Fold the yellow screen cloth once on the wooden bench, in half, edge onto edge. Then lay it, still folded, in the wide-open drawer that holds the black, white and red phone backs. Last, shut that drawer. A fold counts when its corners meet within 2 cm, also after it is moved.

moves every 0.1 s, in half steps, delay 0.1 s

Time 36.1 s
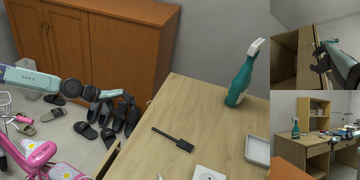C538 R504656411563572470569466564035t514522624i523572626m506572625r490540566l478539559e366593389

R484466507
R486470507
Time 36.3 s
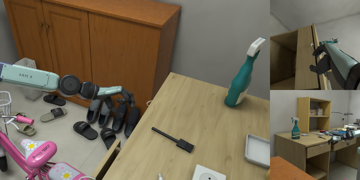C538 R503654411563572470569466564038t515520624i523574626m506574625r490540566l478539559e365593388

R490480505t500499500
hold
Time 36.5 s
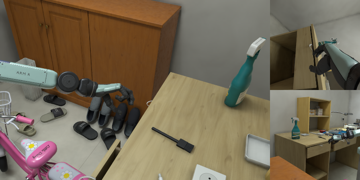C538 R502651412563572470569466564041t515519624i523575626m506575625r490540566l478539559e364592387

hold
hold
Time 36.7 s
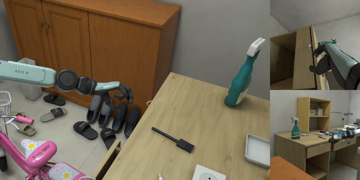C538 R502650412563572470569466564041t515519624i523575626m506575625r490540566l478539559e363591386

hold
hold
